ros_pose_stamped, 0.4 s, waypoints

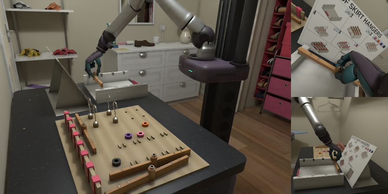R 591 -269 866, -6 -1 -100, 99 16 -6, 14, tips 15 32 124, 24 61 125, 6 61 125, -10 38 61, -22 41 52. Base. Camera 649 987 1223, -27 -89 -37, -96 28 3
pose: {position: {x: 0.5908, y: -0.2691, z: 0.8658}, orientation: {x: -0.648, y: -0.761, z: 0.023, w: 0.022}}
gripper: {position: 0.0144}
thumb: {thumb_x: 0.0152, thumb_y: 0.0315, thumb_z: 0.1240}
index: {index_x: 0.0241, index_y: 0.0606, index_z: 0.1254}
middle: {middle_x: 0.0064, middle_y: 0.0613, middle_z: 0.1248}
ring: {ring_x: -0.0096, ring_y: 0.0381, ring_z: 0.0610}
little: {little_x: -0.0216, little_y: 0.0407, little_z: 0.0520}
base: {forward: 0.0000, left: 0.0000, turn_left: 0.000}

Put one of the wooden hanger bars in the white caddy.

pose: {position: {x: 0.5911, y: -0.2699, z: 0.8550}, orientation: {x: -0.648, y: -0.761, z: 0.001, w: 0.013}}
gripper: {position: 0.0002}
thumb: {thumb_x: 0.0162, thumb_y: 0.0416, thumb_z: 0.1210}
index: {index_x: 0.0231, index_y: 0.0556, index_z: 0.1239}
middle: {middle_x: 0.0062, middle_y: 0.0564, middle_z: 0.1227}
ring: {ring_x: -0.0097, ring_y: 0.0380, ring_z: 0.0610}
little: {little_x: -0.0213, little_y: 0.0408, little_z: 0.0524}
base: {forward: 0.0001, left: 0.0001, turn_left: 0.000}
